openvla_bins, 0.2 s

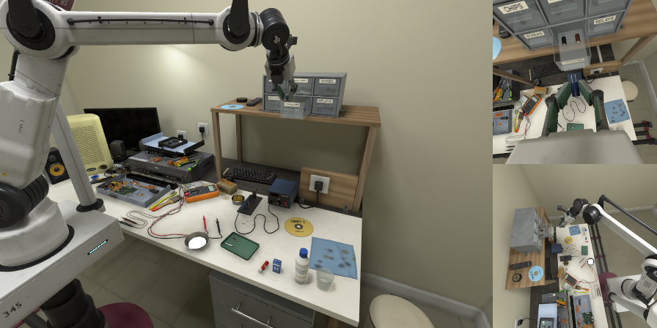R 140 -237 802, 29 43 85, 90 17 -40, 16. Camera 664, -2 -90 -43

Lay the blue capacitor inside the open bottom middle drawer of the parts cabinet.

132 118 129 129 128 127 1
